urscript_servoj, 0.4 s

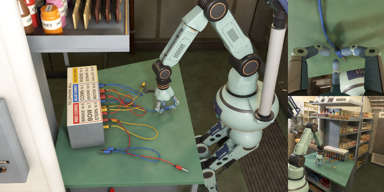R joints -15 22 119 -4 39 150, 354 96 14, -13 -4 -99, -66 -74 12, 28, tips 0 -22 133, 19 11 132, -20 11 132. Torso joints 268. Base. Camera 521 1277 1112, -4 -76 -65, -100 3 2
servoj([-0.2555, 0.3777, 2.0839, -0.0667, 0.6799, 2.6156])
rq_move(204)
set_thumb([0.000, -0.022, 0.133])
set_index([0.019, 0.011, 0.132])
set_middle([-0.020, 0.011, 0.132])
set_torso([0.268])
set_base([0.000, 0.000, 0.0000])

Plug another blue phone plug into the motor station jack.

servoj([-0.2546, 0.4036, 2.0864, -0.0691, 0.6515, 2.6177])
